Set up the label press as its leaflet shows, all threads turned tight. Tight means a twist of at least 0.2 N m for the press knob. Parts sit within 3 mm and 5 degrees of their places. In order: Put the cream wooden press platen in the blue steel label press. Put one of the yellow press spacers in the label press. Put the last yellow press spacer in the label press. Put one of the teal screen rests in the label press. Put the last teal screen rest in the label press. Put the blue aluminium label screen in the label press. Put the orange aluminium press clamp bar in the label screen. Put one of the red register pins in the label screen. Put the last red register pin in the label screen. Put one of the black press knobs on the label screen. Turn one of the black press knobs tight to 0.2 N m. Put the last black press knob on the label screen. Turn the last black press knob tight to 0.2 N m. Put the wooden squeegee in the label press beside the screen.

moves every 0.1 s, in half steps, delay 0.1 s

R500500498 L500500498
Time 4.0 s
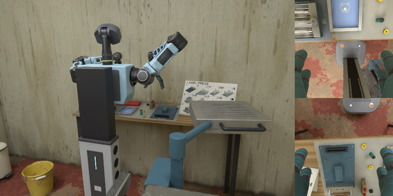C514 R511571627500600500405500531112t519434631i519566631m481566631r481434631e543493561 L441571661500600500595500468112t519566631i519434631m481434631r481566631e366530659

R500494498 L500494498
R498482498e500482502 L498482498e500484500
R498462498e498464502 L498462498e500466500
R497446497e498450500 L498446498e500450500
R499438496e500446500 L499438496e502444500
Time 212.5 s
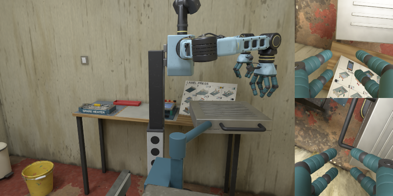C514 R625551472500600500475500597021t519482631i519518631m481518631r481482631e552501449 L649546575500600501400500503036t519526631i519474631m481474631r481526631e630495649

L496504633508500500500
L494504637511500500500
L494506640511500500500
L494506640511500500500
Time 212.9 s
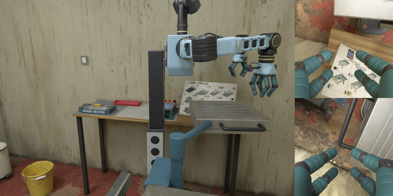C514 R625550472500600500475500597021t519482631i519518631m481518631r481482631e552501449 L649546595501600505400501503036t519526631i519474631m481474631r481526631e625496665

L494506640511500500500
L494504640511500500500
L494504640511500500500
L496504641511500500500e421504574
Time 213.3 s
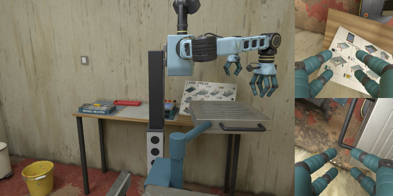C514 R625550472500600500475500597021t519482631i519518631m481518631r481482631e552501449 L648547617501599510400501503036t519526631i519474631m481474631r481526631e614497681

L496506641513500502500e420504567
L494506640513500502500e419506560
L494504640511500500500e419510552
L494504640511500500500e419512546
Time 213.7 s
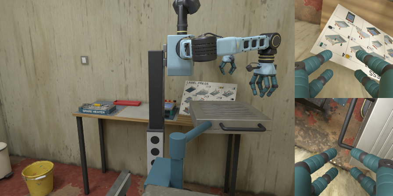C514 R625550472500600500475500597021t519482631i519518631m481518631r481482631e552501449 L648548641501599516400500503036t519526631i519474631m481474631r481526631e601498693

L496506641511500500500e422510537
L499506639513500499500
L500508629513500499500
L504510616513500499500
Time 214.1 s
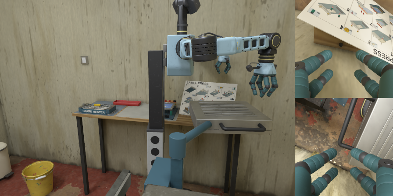C514 R625550472500600500475500597021t519482631i519518631m481518631r481482631e552501449 L647549663501598521400500503036t519526631i519474631m481474631r481526631e587500700

L507514602511500500500
L512516592511500500500
L515520586511500500500
L518522581513500499500
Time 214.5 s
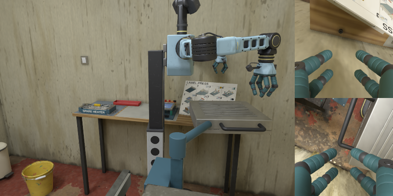C514 R625550473500600500475500597021t519482631i519518631m481518631r481482631e552501449 L649552681501596527400500503036t519526631i519474631m481474631r481526631e580501702

L518522575511500497500
L516518565510500499500
L509512544
hold
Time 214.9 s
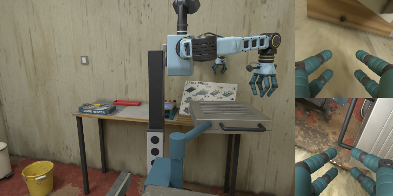C514 R625550473500600500475500597021t519482631i519518631m481518631r481482631e552501449 L652555694501595532400500503036t519526631i519474631m481474631r481526631e579502702

hold
hold
hold
hold
hold
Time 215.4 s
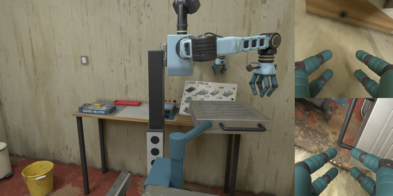C514 R625550473500600500475500597021t519482631i519518631m481518631r481482631e552501449 L652556697501594534400500503036t519526631i519474631m481474631r481526631e579502702

L499498499
L500498497
hold
hold
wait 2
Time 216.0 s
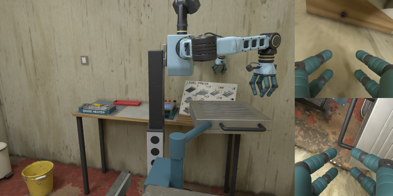C514 R625550473500600500475500597021t519482631i519518631m481518631r481482631e552501449 L653556697501594534400500503036t519526631i519474631m481474631r481526631e579502702

L500524506t500501500i500499500m500499500r500501500
L501548510
L501572516
L503582517500502500500
L501588516501504499500
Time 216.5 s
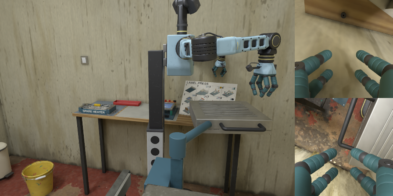C514 R625550472500600500475500597021t519482631i519518631m481518631r481482631e552501449 L653562698501594534400500503038t519527631i519473631m481473631r481527631e580503702

L500590511501506499500
L499592507500508497500
L499592504499510499500
L499592501499512499500
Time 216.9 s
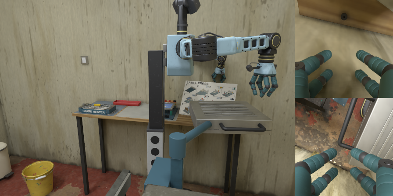C514 R625550473500600500475500597021t519482631i519518631m481518631r481482631e552501449 L654577700501594535400500506038t519527631i519473631m481473631r481527631e582504702

L499592501499512499500
L500590500499512499500
L497590500500512500500e533514488
L497588500500512500500
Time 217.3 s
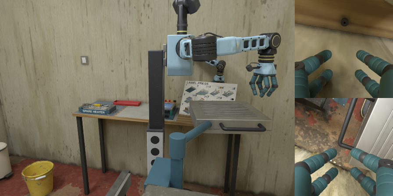C514 R625550473500600500475500597021t519482631i519518631m481518631r481482631e552501449 L654595700504594534401500513038t519527631i519473631m481473631r481527631e587508700

L497586500501510499500
L497576500500508497500
L497568500499508499500
L499560499
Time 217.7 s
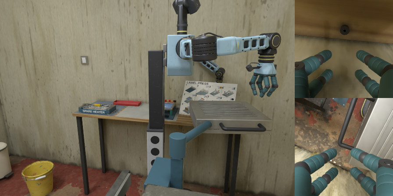C514 R625550473500600500475500597021t519482631i519518631m481518631r481482631e552501449 L654608700506594534402500518038t519527631i519473631m481473631r481527631e591510698

L499558499500506500500
L499554499
L499550499500504500500
L497534500
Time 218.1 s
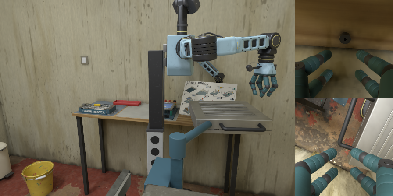C514 R625550473500600500475500597021t519482631i519518631m481518631r481482631e552501449 L654618700507594533402500521038t519527631i519473631m481473631r481527631e595514695

hold
L497504500
hold
hold
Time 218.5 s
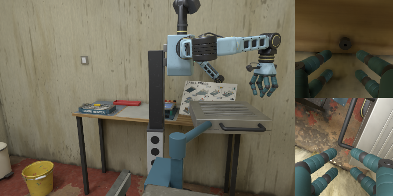C514 R625550473500600500475500597021t519482631i519518631m481518631r481482631e552501449 L654622700507594533402500522038t519527631i519473631m481473631r481527631e597516694

hold
L499518504501506499500
L497536511503510497500
L497546514504510499500
L498542513
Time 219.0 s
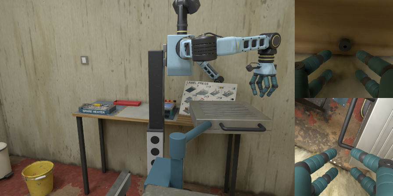C514 R625550472500600500475500597021t519482631i519518631m481518631r481482631e552501449 L654625701508594533403500524038t519527631i519473631m481473631r481527631e598518693

L498538510501504499500
L500534508
L500524506
hold
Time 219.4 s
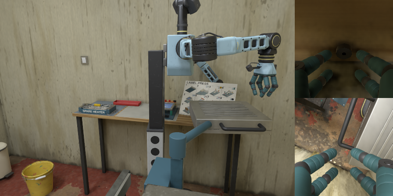C514 R625550473500600500475500597021t519482631i519518631m481518631r481482631e552501449 L654632703510593534404500527038t519527631i519473631m481473631r481527631e600522690

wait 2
L497498500
hold
Lt500488500i500512500m500512500r500489500
L499498501
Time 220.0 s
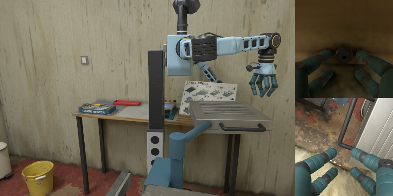C514 R625550473500600500475500597021t519482631i519518631m481518631r481482631e552501449 L655634703510593534404500527038t519527631i519473631m481473631r481527631e601523689

Lt500494499i500508499m500508499r500492500
Lt500494497i500511496m500509496r500491497
Lt500485493i500524489m500520490r500481491
Lt500480491i500529485m500525487r500475487
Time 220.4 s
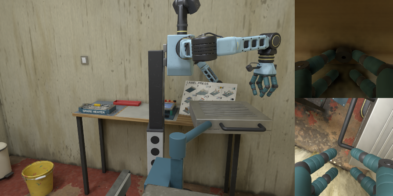C514 R625550473500600500475500597021t519482631i519518631m481518631r481482631e552501449 L655633703510593534404500527022t519519631i519481631m481486629r481515630e601523689

Lt500487495i500520491m500511495r500489495
L497498500t500491497i500515494m500500501r500500501
hold
L497494500
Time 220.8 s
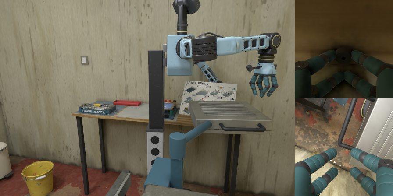C514 R625550473500600500475500597021t519482631i519518631m481518631r481482631e552501449 L655633703510593534404500527021t519518630i519481631m481494626r481507627e600523689

L497490500r500498499
L497486497
L496482496
L496476493
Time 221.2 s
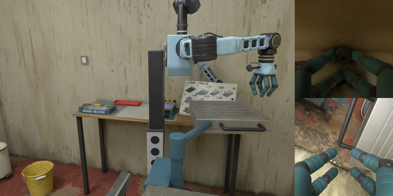C514 R625550473500600500475500597021t519482631i519518631m481518631r481482631e552501449 L654632703510593534404500527021t519518630i519481631m481493627r481507627e600522690

L496474493
hold
hold
hold
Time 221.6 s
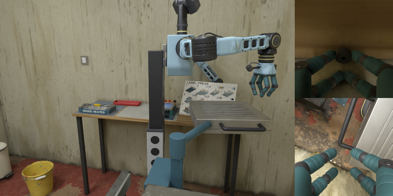C514 R625550473500600500475500597021t519482631i519518631m481518631r481482631e552501449 L654629702510593534404500527021t519518630i519481631m481493627r481507627e599520692

hold
L496476496499494501500
L493452490499490501500
L494422489499488501500
L494404491500488500500t500489496i500519492m500505497r500495497
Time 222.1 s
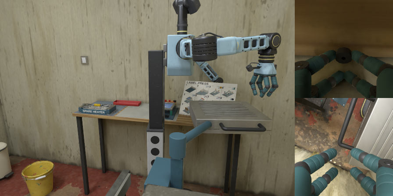C514 R625550473500600500475500597021t519482631i519518631m481518631r481482631e552501449 L654626702509594534403500525021t519518630i519481631m481493627r481507627e597518693

L496390496500488500500t500487495i500523490m500508496r500492496
L496384499500488500500t500485494i500526488m500511494r500489494
L497382500500488500500t500482493i500529486m500513493r500487493
L497382500500486500500t500480491i500531483m500515490r500484490
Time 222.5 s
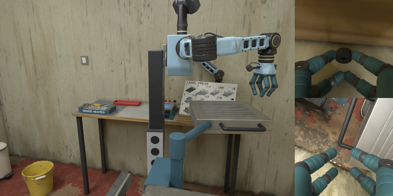C514 R625550473500600500475500597021t519482631i519518631m481518631r481482631e552501449 L653606701507594535402500518020t519518630i519482631m481495626r481506626e588509699

L497380500499486501500t500479491i500532482m500516490r500483490
L497380500499486501500
L496378499500486500500t500480491
L497378497500486500500
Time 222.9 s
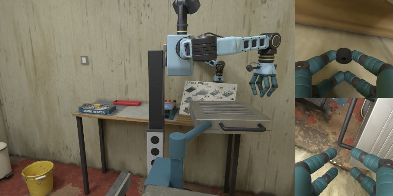C514 R625550473500600500475500597021t519482631i519518631m481518631r481482631e552501449 L653589701504594534401500511019t519517630i519482630m481495626r481506626e583506701

L494378491501488501500
L493378484501490501500
L492380466501490501500
L493390445500484500500
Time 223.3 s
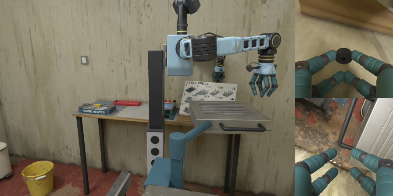C514 R625550473500600500475500597021t519482631i519518631m481518631r481482631e552501449 L652569699502594535400501504019t519517630i519482630m481495626r481506626e579503702

L492418409499472501500
Re503502500 L496450378500460503500e571488478
L496476356501452501500
L497488349501448501500
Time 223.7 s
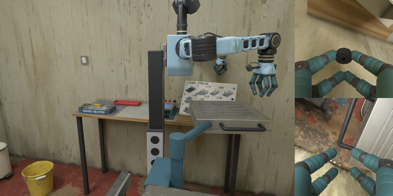C514 R625550473500600500475500597021t519482631i519518631m481518631r481482631e552501449 L651555687498594534400501491019t519517630i519482630m481495626r481506626e584502701

L496494344501446501500
L495496343499446501500
L495496343499446501500
L495496343499446501500e594484422
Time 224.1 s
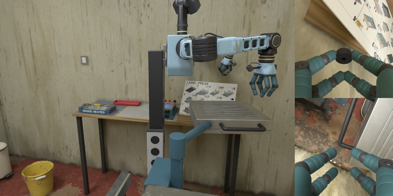C514 R625550472500600500475500597021t519482631i519518631m481518631r481482631e552501449 L652553662487593533407501462019t519517630i519482630m481495626r481506626e600500694

L495498343499446501500e589474416
L496496344500446500500e580464410
L496496344500446500500e573474406
L495496346500444500500e566486402
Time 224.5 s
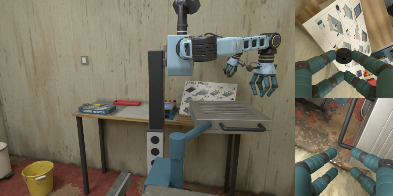C514 R625550472500600500475500597021t519482631i519518631m481518631r481482631e552501449 L651553636477593528423500436019t519517630i519482630m481495626r481506626e615497680

L493496344499444499500e560496396
L493498344497446500500e551500397
L493498344497446500500
L494498346497446500500
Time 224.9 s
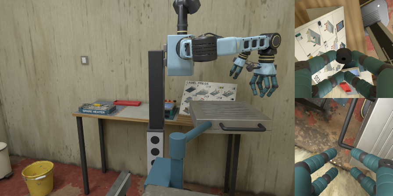C514 R625550472500600500475500597021t519482631i519518631m481518631r481482631e552501449 L651552611470593520446501416019t519517630i519482630m481495626r481506626e625495664

L494496349497446500500
L493496356497448500500
L493498378497456500500
L492498407499466499500
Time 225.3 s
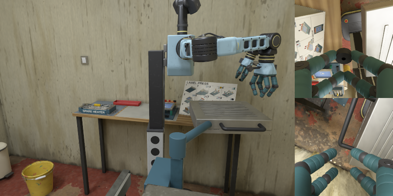C514 R625550472500600500475500597021t519482631i519518631m481518631r481482631e552501449 L650552586465593510473501404019t519517630i519482630m481495626r481506626e631496647

L495500443499480499500
L496500473
Lt500486495i500525488m500509495r500491495
Lt500492498i500516494m500501500r500499500
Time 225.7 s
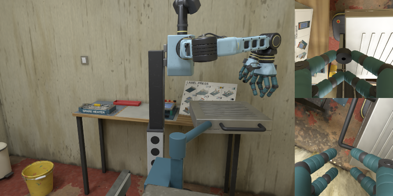C514 R625550472500600500475500597021t519482631i519518631m481518631r481482631e552501449 L650552573464593505487501401019t519517630i519482630m481495626r481506626e632497638

Lt500493498i500515494m500499500r500501500
hold
Lt500491497r500499499
hold
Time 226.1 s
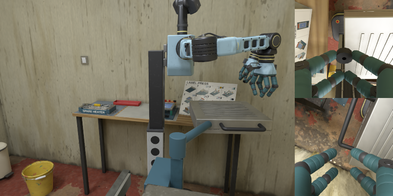C514 R625550472500600500475500597021t519482631i519518631m481518631r481482631e552501449 L650552573465593505488500401020t519519631i519482630m481493626r481508627e632497638

hold
L497498506
hold
hold
hold
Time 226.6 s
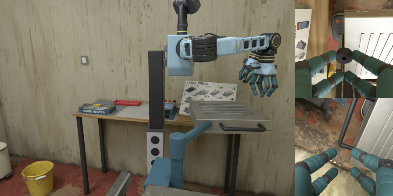C514 R625550472500600500475500597021t519482631i519518631m481518631r481482631e552501449 L650552573465593505488500401020t519519631i519482630m481493626r481508626e632497638

hold
B499501503
B495503511
B490505522
B484508534
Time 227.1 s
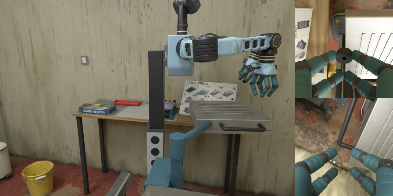C514 R626551473500600500474499597021t519482631i519518631m481518631r481482631e553501450 L649552574464593504489501401020t519519631i519482630m481493626r481508626e630497640

B479511544
B474514554
B471515562
B468516569
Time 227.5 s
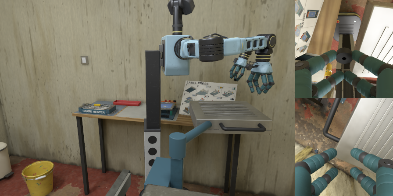C514 R630550491500600500462500592021t519482631i519518631m481518631r481482631e561501458 L641552594464593500502500400020t519519631i519482630m481493626r481508626e613497656

B465517574
B463518577
B463518578
B464518577
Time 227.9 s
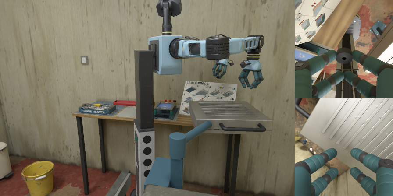C514 R633551521500600500443500582021t519482631i519518631m481518631r481482631e572501474 L621552624465593492523500403020t519519631i519482630m481493626r481508626e581497678

B465518575
B466517571
B469515565
B473513558
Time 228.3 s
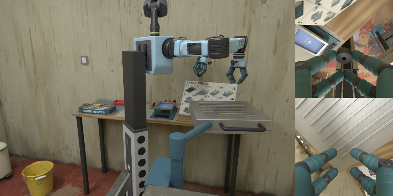C514 R628550552500600500426500567021t519482631i519518631m481518631r481482631e580501493 L593552650468593484545500411020t519519631i519482630m481493626r481508626e542497694

B478512549
B482510538
B487507527
B493504516
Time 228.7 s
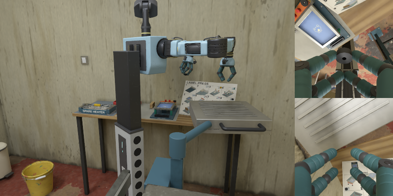C514 R621550572500600500417500555021t519482631i519518631m481518631r481482631e583501506 L572551663471593479558500418020t519519631i519482630m481493626r481508626e515497699

hold
hold
hold
hold
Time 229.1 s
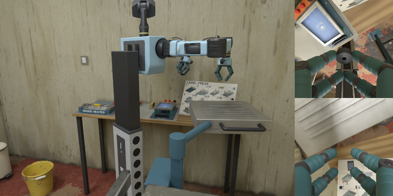C514 R620550576500600500415500553021t519482631i519518631m481518631r481482631e584501509 L568552665471593479560500420020t519519631i519482630m481493626r481508626e510497699

hold
hold
hold
hold
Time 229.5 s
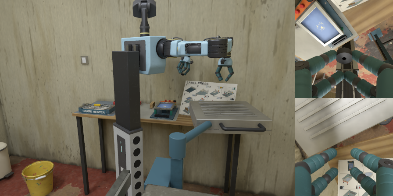C514 R620550575500600500415500553021t519482631i519518631m481518631r481482631e583501508 L568552665471593479560500420020t519519631i519482630m481493626r481508626e510497700

hold
L486514512500490500500
L470532528500476500500
L450552548500462500500
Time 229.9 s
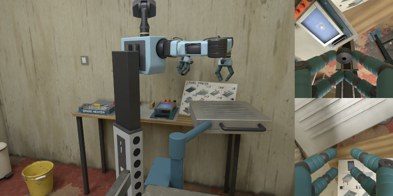C514 R621551575500600500415500553021t519482631i519518631m481518631r481482631e583501508 L568552665471593479561500421020t519519631i519482630m481493626r481508626e510497700

L439568561500450500500
L431578569500444500500
L429582571500440500500
L429584571500440500500
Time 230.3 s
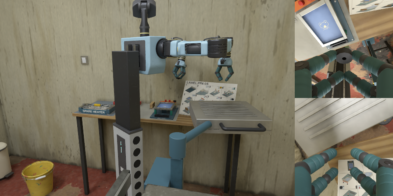C514 R620550576500600500415500553021t519482631i519518631m481518631r481482631e583501508 L560562674478593472579500438020t519519631i519482630m481493626r481508626e498501709

L429584571500438500500
L429584571500438500500
L429584573500438500500
L427586573500440500500
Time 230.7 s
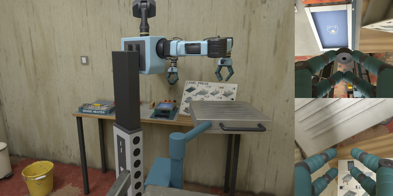C514 R620550575500600500415500553021t519482631i519518631m481518631r481482631e583501508 L549576686489593466595500470020t519519631i519482630m481493626r481508626e481507716

L427586571500440500500
L429584571502440500500t500488496i500518492m500505498r500495498
L431586569502440500500t500486495i500521491m500508497r500492497e428512501
L441588559502448500500t500484494i500524489m500511495r500489495e444518497
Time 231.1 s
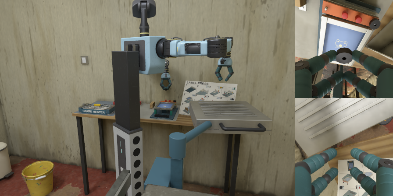C514 R620550576500600500415500553021t519482631i519518631m481518631r481482631e583501508 L538591698501593464600500504020t519518631i519482630m481494626r481507626e465511718

L450590546502460500500t500482492i500527486m500513493r500487493e470520496
L468582528502474500500t500480491i500530484m500515491r500484491
L484568514t500479491i500532483m500516490r500483490
L494544504t500480491i500532482
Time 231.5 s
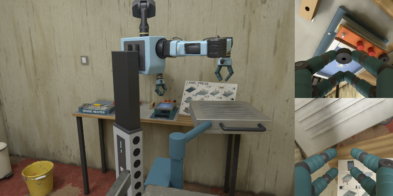C514 R620550576500600500415500553021t519482631i519518631m481518631r481482631e584502509 L529606706510593466596500529019t519517630i519482630m481495626r481506626e458515718

hold
Lt500483493i500529485m500513492r500487492
Lt500489496i500520491m500505497r500495497
Lt500493498i500514494m500499500r500501500
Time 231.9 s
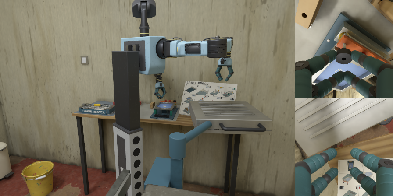C514 R620550576500600500415500553021t519482631i519518631m481518631r481482631e584502509 L529611707511594466595500531019t519517630i519483630m481495626r481506626e460517717

hold
hold
Lt500491497
L500498498
